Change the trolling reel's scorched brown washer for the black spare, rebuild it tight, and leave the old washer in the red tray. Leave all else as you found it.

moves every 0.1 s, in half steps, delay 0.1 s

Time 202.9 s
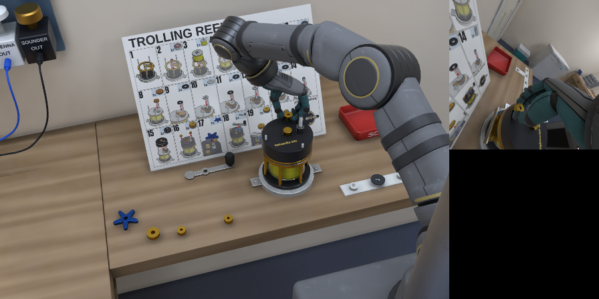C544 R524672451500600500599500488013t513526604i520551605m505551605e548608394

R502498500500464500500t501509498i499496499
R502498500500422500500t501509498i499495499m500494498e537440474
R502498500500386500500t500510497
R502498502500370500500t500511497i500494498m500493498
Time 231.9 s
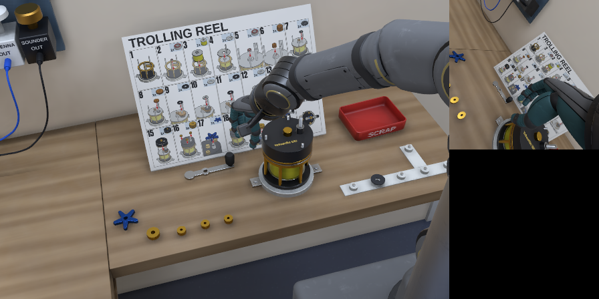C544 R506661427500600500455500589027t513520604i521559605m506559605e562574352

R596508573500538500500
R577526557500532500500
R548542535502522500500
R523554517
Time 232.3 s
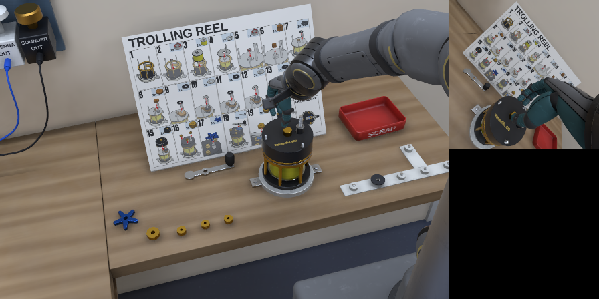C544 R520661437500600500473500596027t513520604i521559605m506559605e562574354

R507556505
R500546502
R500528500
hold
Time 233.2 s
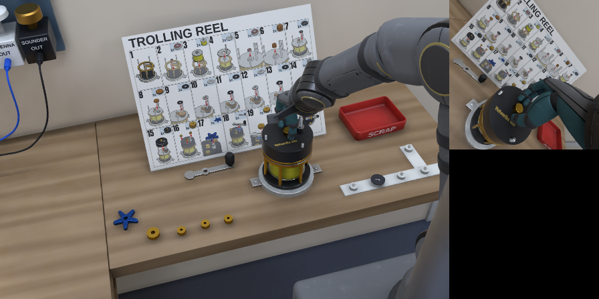C544 R522672439500600501478499597027t513520604i521559605m506559605e559576360

R502512502
R502512500
R502500502
Ri499500500
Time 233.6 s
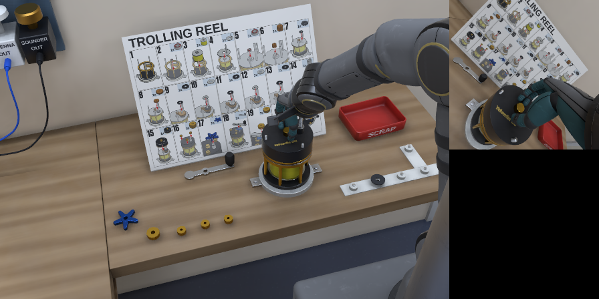C544 R522673439500600501478499597026t513520604i521559605m506559605e558576360

R500500502
hold
hold
hold
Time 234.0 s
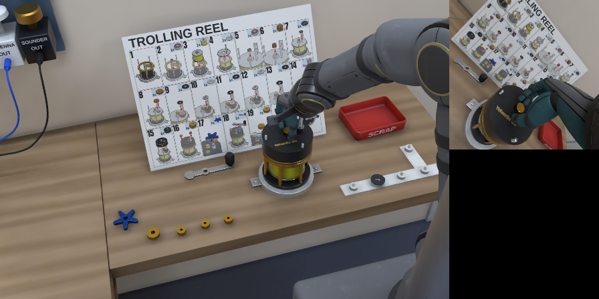C544 R522673439500600501478499597027t512520604i520559605m506559605e558576360

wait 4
Ri501500500
R502498502t500502501i501497500m500498501
Rt500508500i500491500m500492500
Rt500505500i500495500m500496500
Rt501509498i499496499m500496499
Rt501514496i499493498m499494498
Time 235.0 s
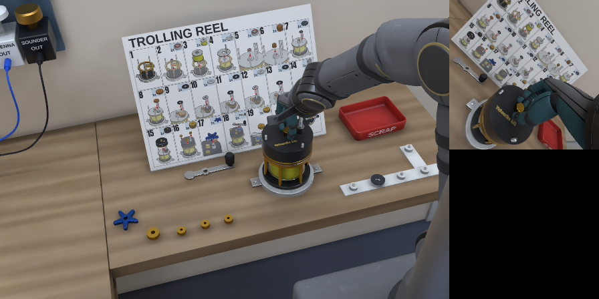C544 R522673439500600500478500597016t513525605i520553606m506554605e558576360

Rt502517494i499492497m499493497
Rt501515495
Ri499492497m500495498
hold
Rt501509498i499495499m500498500
Rt501509497
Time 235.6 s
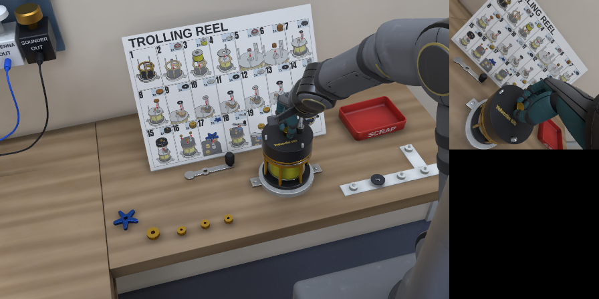C544 R522673439500600501478499597012t513528604i520552605m505551605e558576360

hold
Rt501510497
R500492502
R500480502
R500464502
R500452500t501511497i499494498
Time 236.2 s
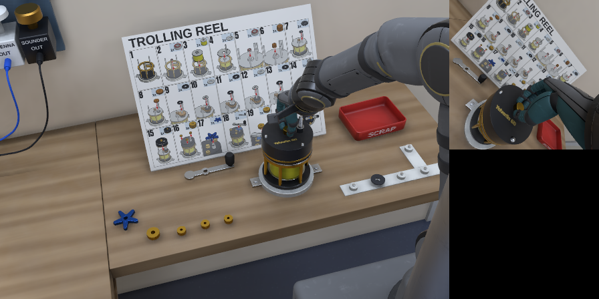C544 R522670439500600501478499597012t513528604i520552605m505551605e560576359

R500446500t501512496i498493498m500496498
R500444500t501510497m500497499
R500442502t501509497i499494498
R500442502t501511496i499493497m500496498
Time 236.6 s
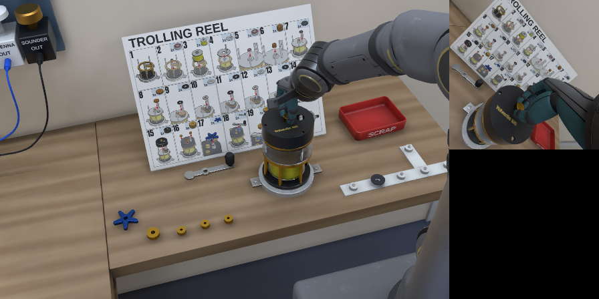C544 R522661439500600501478499597011t513528604i520552606m505551605e562574354

R500442502t501512496i499492497
R500442500t501514495i498491497m500495497
R488450498
R463460493
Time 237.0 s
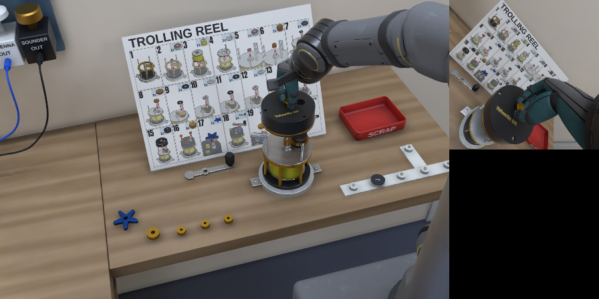C544 R522653439500600501478499597011t512528604i520552605m505551604e563573351

R429476488
R399488485
R378496482
R369500479
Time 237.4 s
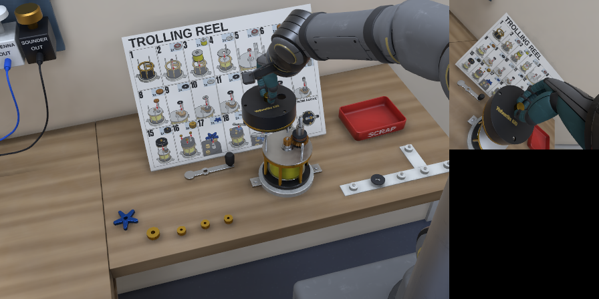C544 R507649437500600500478500597011t512528604i520552605m505551604e560574354

R371514479
R378534480
R388558480
R396578483
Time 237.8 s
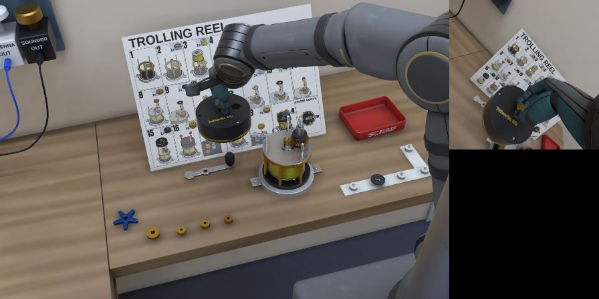C544 R486653434501600500478500598011t512528604i520552605m505551604e551579362

R405590484
R409596485
R411598485
R413598485
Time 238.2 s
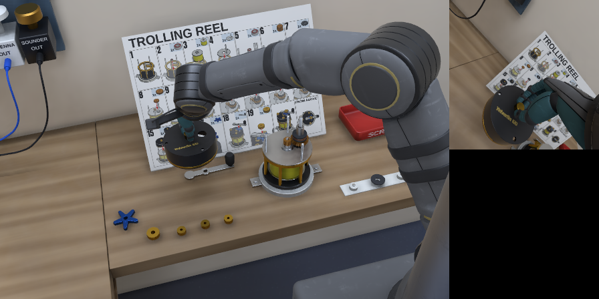C544 R470669431500600500478500598011t512529604i520552605m505551604e538587368

R415598486
R421594488
R438590491t503513495m500495498
R463580495
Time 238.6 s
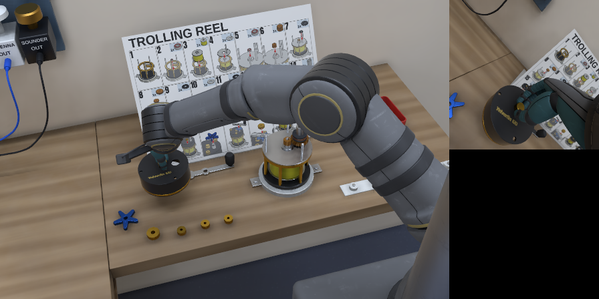C544 R456685429501600500478500597011t512529604i520552605m505551604e525600372

R486566498
R498546500
R502528500
R502514500
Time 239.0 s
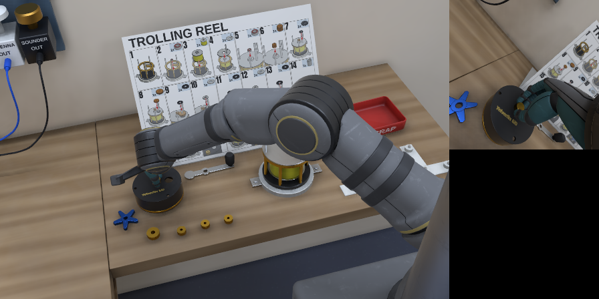C544 R453695428500600500478500597011t513529604i520552605m505551604e521606372

hold
hold
R502498502
R502498502498500500500
hold
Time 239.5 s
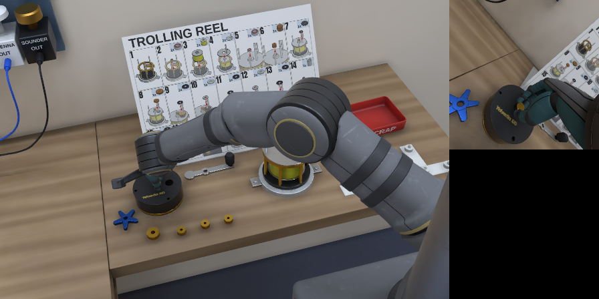C544 R453696428500600501478499597011t513528604i520552605m505551604e521606372

hold
hold
Rt501510497i499493498m500497499
Rt500503499i500498499m500499499
Rt500499500i500501500m500501500
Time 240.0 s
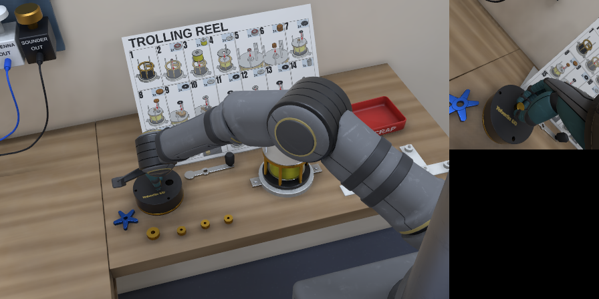C544 R453696428500600500478500597011t512528604i520552605m505551604e521606373

Rt500499500i500502500
Rt500499500i500502500m500502500
Rt500498500i500502500m500503500
Rt500495500i500505500m500505500
Rt500495500m500505501
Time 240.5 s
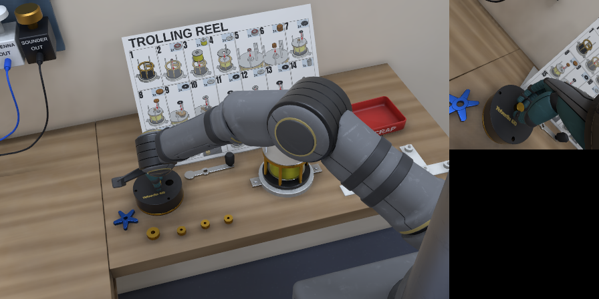C544 R453695428500600500478500597018t512525604i520555605m505555604e521606373

hold
Rt501497501
R502496500m501501500
R502484500
R504468501
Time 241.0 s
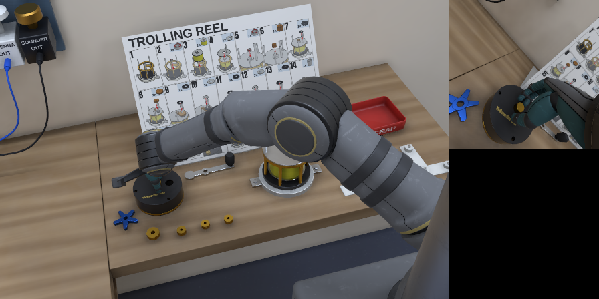C544 R453695428500600500478500597027t513520605i520559605m505559605e521606372

R521448505500506500500
R544436508500514500500
R571426514500522500500
R587422515500528500500
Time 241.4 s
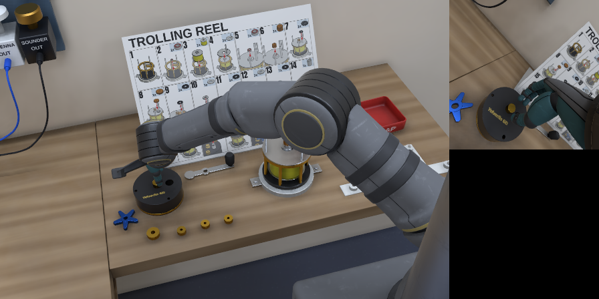C544 R457687429500600500482500598027t513520605i520559605m506559605e526599371

R598420518500532498500e560436485
R602420517500532498500
R604422519500532498500
R604422519500532498500
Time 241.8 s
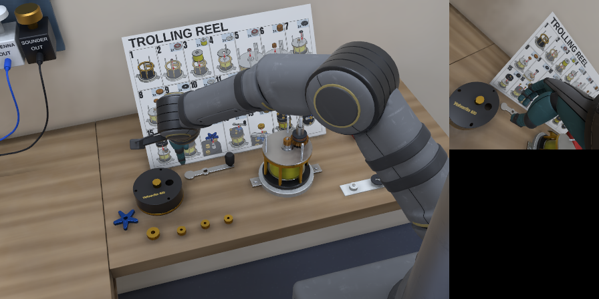C544 R473674432500600500499500600027t513520605i520559605m506559605e536588368

R606424520500534500500
R608430520498534500500
R614446521498534500500
R621462522498534498500
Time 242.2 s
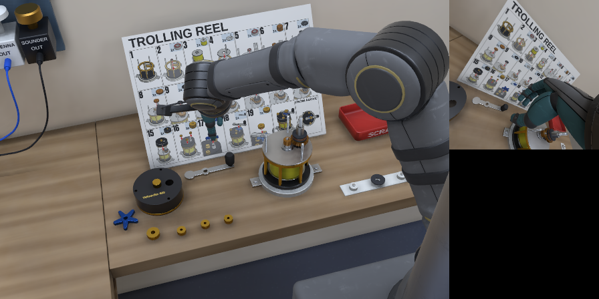C544 R491661435499600500518500598027t513520605i520559605m506559605e546581363

R625480522500534498500
R627490523500534498500
R625498524500534498500
R621500522500532498500
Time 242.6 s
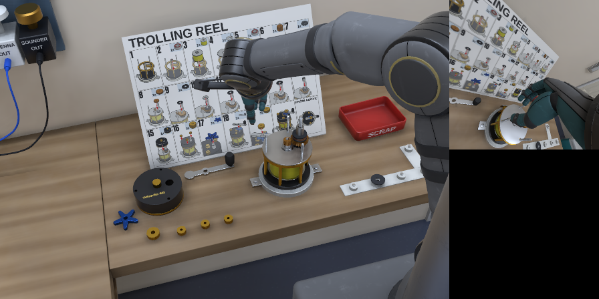C544 R509658438500600500535500594027t513520605i520559605m506559605e551578360

R598500518500526500500
R573498513500518500500
R542500508
hold
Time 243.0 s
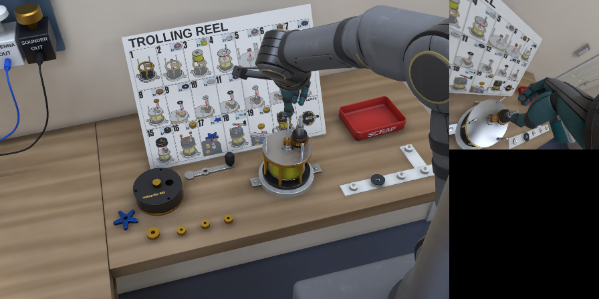C544 R527658441500600500550500586027t513520605i520559605m506559605e556576358

hold
hold
hold
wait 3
R500516500
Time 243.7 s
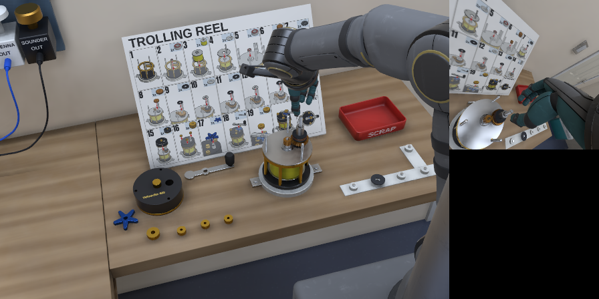C544 R529658441500600500551500586027t513520605i520559605m506559605e556576358

R500534502
R500558502
R500570502
R502566502
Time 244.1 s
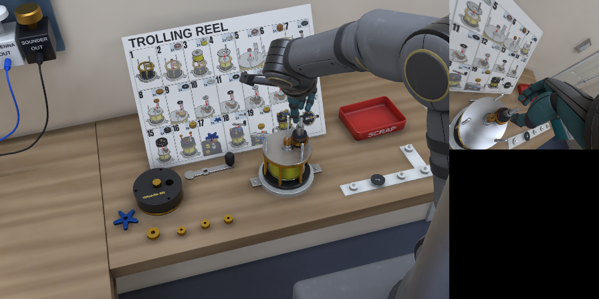C544 R528666441500600500551500586027t513520605i520559605m506559605e554578361

R502548502
R502526502
hold
hold
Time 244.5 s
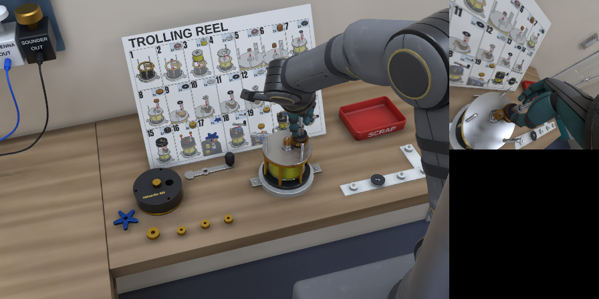C544 R528672441500600500551500586027t513520605i520559605m506559605e552579363

Rt500504500i500497500m500498501
Rt500507500i500492500m500492501
Ri500489500m500489500
Rt500506500i500495500m500494500
Rt500506500i500495500m500495500
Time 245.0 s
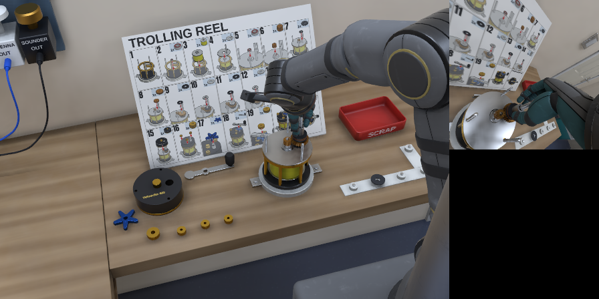C544 R528672441500600500551500586015t513525605i520552606m506553606e552579364

Rt500504499i499499500m499498499
Rt500507498i499497499m499496498
Rt500510496i499496498m499495497
hold
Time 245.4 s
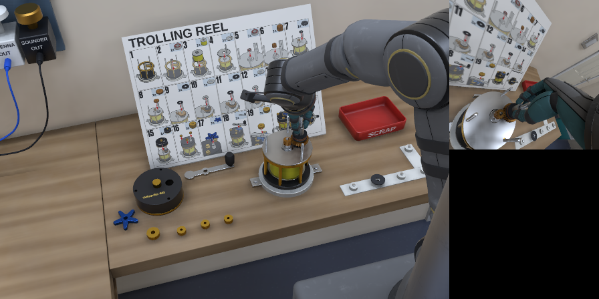C544 R528672441500600500551500586010t513527605i520549605m505550606e552579364

R502500500t500510497i499495499m500493498
Ri499495499
hold
hold
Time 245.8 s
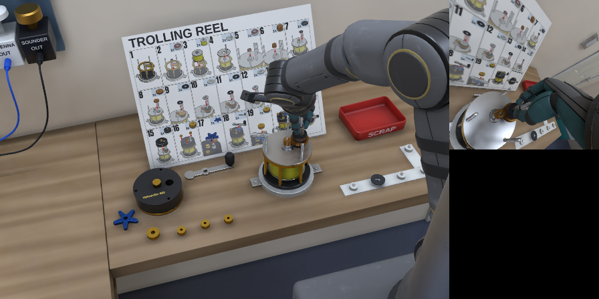C544 R529672441500600500551500586009t513528604i520549605m505550606e552579364

hold
R500484500
R500468500
R500448502
R500438500
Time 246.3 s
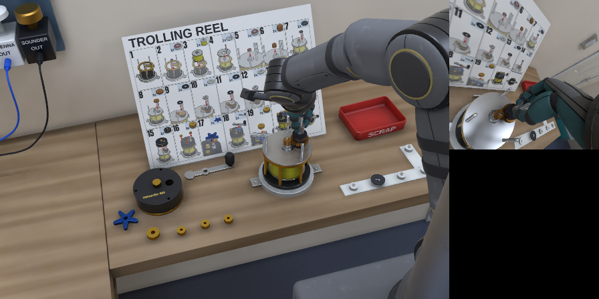C544 R528670441500600500551500586009t513528605i520548605m505550606e552579363

R497436496
R490438487
R466456463
R440476434
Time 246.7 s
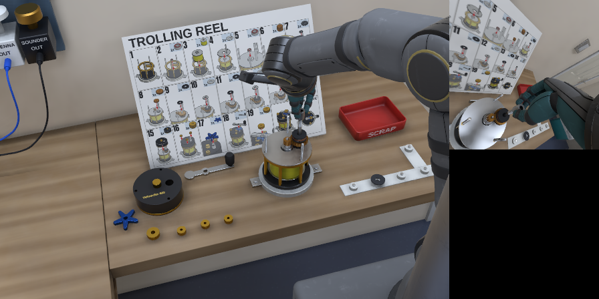C544 R527659440500600500551500586009t513528605i520548605m505549606e556576357

R420492413
R413502404
R415516406
R420538413m500494497
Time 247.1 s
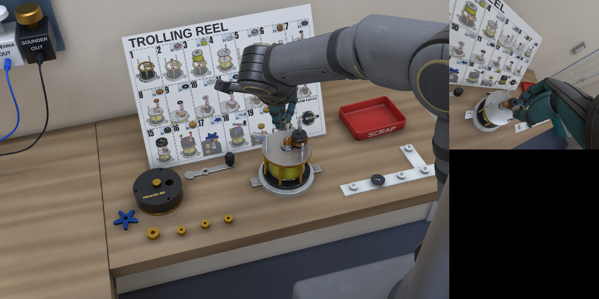C544 R514657426500600501551500586009t513528605i520548605m505549606e554575353

R442574436
R463606459498502500500
R483628478t500511497m500493497
R488634486t500512496i499495498
